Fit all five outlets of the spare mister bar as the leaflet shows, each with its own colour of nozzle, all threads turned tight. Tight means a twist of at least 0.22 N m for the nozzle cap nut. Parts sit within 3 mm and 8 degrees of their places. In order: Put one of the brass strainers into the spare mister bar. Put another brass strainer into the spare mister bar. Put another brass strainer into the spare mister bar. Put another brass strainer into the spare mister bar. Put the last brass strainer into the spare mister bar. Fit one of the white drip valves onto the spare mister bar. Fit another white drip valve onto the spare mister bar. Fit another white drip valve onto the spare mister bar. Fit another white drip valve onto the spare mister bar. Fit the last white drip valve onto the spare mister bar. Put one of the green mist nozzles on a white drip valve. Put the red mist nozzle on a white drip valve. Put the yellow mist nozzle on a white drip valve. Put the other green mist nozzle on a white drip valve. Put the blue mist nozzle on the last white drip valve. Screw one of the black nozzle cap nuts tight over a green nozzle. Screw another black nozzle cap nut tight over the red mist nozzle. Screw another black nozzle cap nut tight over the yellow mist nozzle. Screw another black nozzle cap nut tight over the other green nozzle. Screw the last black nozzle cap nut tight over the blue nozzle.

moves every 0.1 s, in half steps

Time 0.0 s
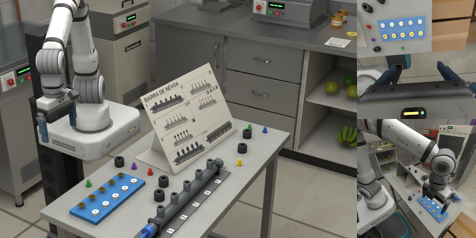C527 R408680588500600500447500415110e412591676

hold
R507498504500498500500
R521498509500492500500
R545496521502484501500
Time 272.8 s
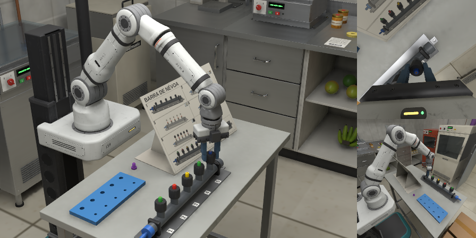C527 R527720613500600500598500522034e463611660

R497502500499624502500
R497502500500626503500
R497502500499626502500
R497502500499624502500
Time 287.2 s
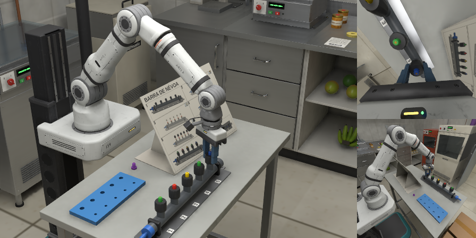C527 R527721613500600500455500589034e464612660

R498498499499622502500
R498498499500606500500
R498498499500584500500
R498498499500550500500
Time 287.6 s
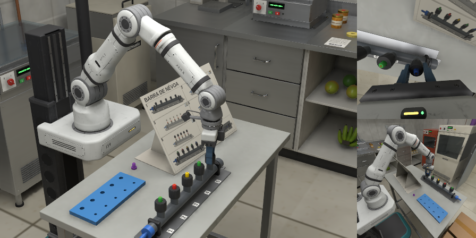C527 R527721613500600500522500597034e464612660

R498498499500520500500
hold
hold
R498498499500500500510
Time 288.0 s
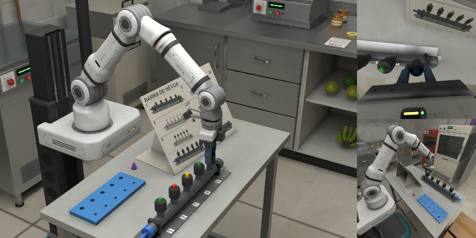C527 R527721613500600500537500593034e464612660

R498498499500500500509
hold
hold
R499500502500480500500
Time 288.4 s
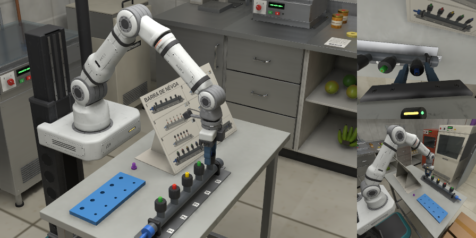C527 R527721613500600500536500593043e463612660

R499500502500436500500
R499500502502396501500
R500500500502378501500
R500500500500376500500
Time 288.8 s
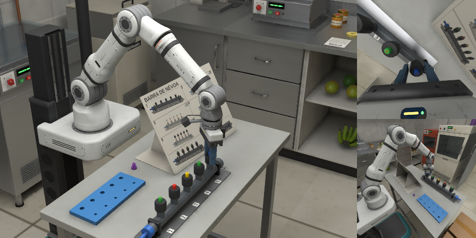C527 R527721613499600500465500594043e464612660

R500500500501376498500
R502500501501376498500
R500500500501378498500
R500500500500378500500
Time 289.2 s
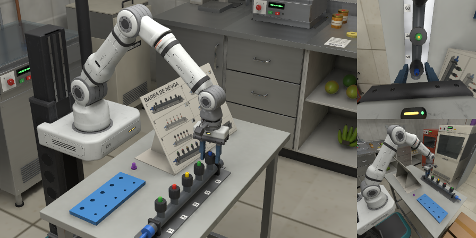C527 R527721613500600500409500542043e464612660

R499498502500376500500
R500498500502376501500
R500500500502376501500
R500500500501376498500
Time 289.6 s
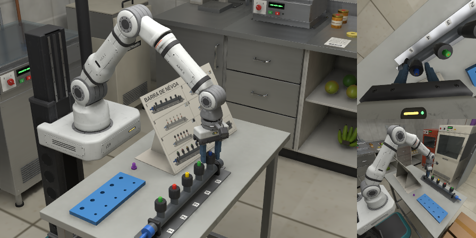C527 R527721613500600500416500446043e464612660

R499500502501376498500
R497498500500376500500
R500500500500376500500
R500500500500378500500
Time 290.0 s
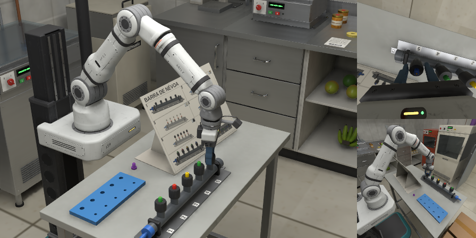C527 R527721613500600500490500401043e464612660

R500500500500378500500
R500498500500376500500
R500498500501376498500
R498500499503384500500
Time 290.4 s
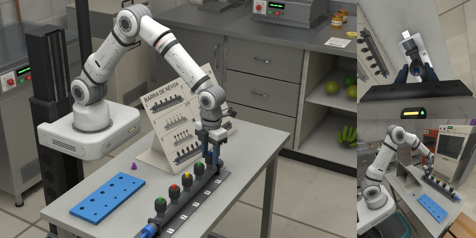C527 R527721613500600500570500429043e464612660

R497500500500404500500
R500500500500432500482
R502498501500466500500
R500500500
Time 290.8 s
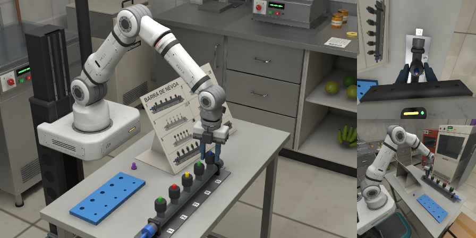C527 R527721613500600500593500463035e464612660

hold
hold
R497500500500500500500
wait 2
R499500502500550500500
R499500502500598500500
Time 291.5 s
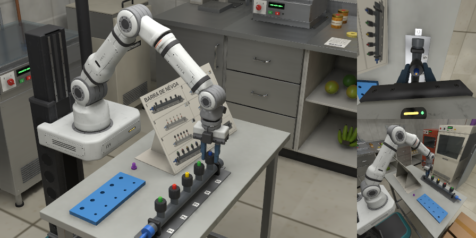C527 R527721613500600500588500452034e464612660

R499500502499620502500
R499500502499622502500
R499500502500622500500
R499500502500622500500
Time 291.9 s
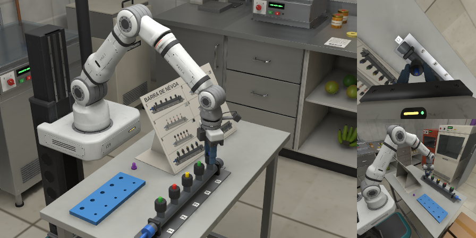C527 R527721613500600500520500402034e464612660

R500500500500622500500
R500500500499622502500
R500500500499622502500
R500500500499622502500
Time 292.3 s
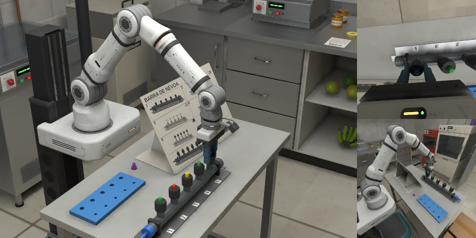C527 R527721613500600500437500422034e464612660

R500500500500622500500
R500500500499622502500
R498500499499622502500
R498500499499622502500
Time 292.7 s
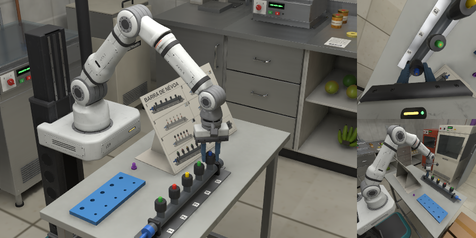C527 R527721613500600501400500499034e464612660

R498500499499622502500
R498500499499616502500
R498500499499586502500
R498500499499552502500
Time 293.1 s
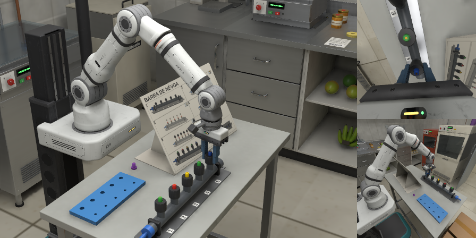C527 R527721613501600501428500570034e464612660

R498500499499534502500
R498500499499530502500
R498500499499530502500
R498500499499530502500
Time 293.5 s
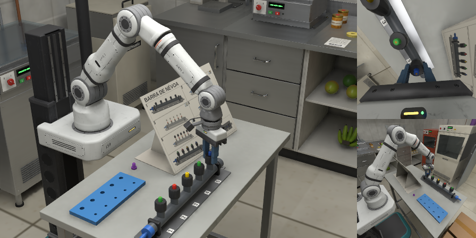C527 R527721613500600500446500584034e464612660

R498500499500530500500
R498500499502530501500
R498500499502532501500
R498500499499530502500
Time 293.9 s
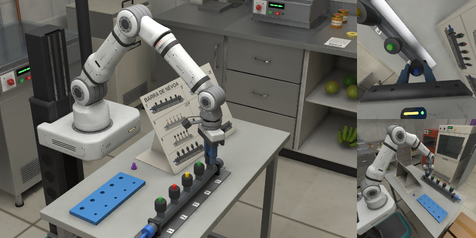C527 R527721613500600500463500593034e464612660

R498500499499524502500
R500500500500516500500
R500500500500514500500
R500500500500498500500
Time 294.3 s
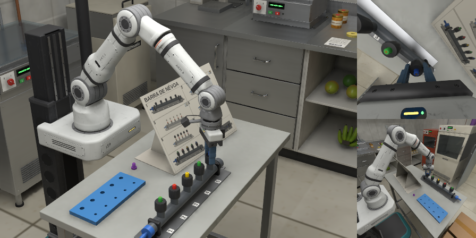C527 R527721613500600500476500597034e464612660

hold
R500500500500494500500
hold
hold
R500500500500498500513
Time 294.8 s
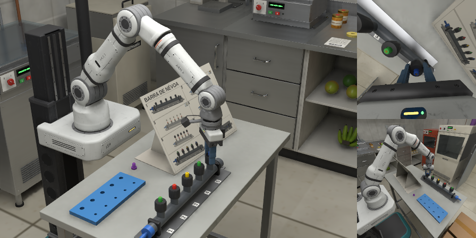C527 R527721613500600500475500597034e464612660

hold
hold
hold
hold
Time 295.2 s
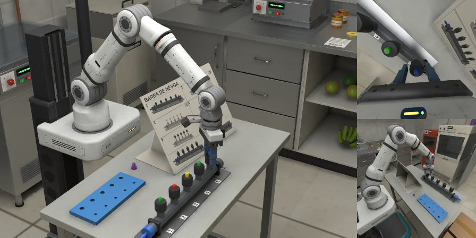C527 R527721613500600500474500597047e464612660

hold
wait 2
R500486500
R500468500
R500442500
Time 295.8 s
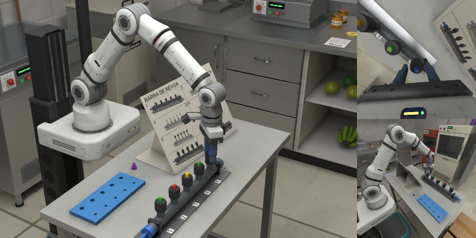C527 R527717613500600500474500597047e463611661

R497426500
R498414499
R500418500
R500436500
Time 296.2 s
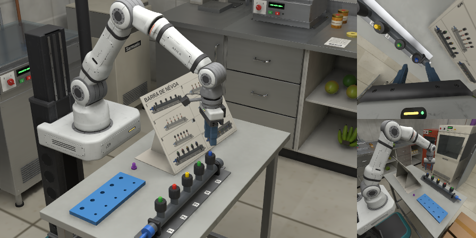C527 R527700613500600500474500597047e458606664

R499458502
R500478500
hold
hold
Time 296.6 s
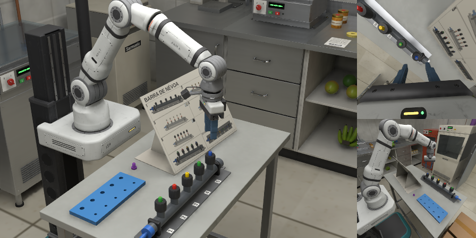C527 R527696613500600500474500597047e456605665

hold
hold
hold
hold
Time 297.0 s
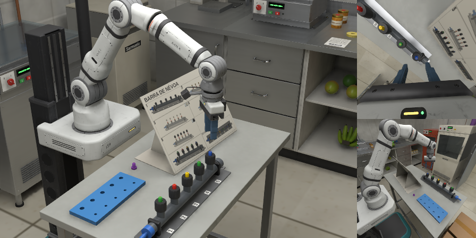C527 R527696613500600500474500597047e456605665

hold
hold
hold
hold
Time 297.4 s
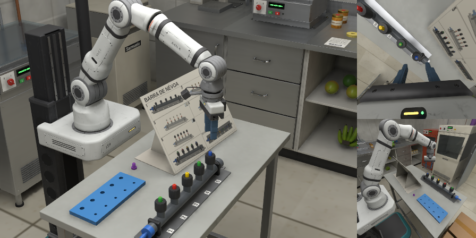C527 R527696613500600500474500597047e456605665

done
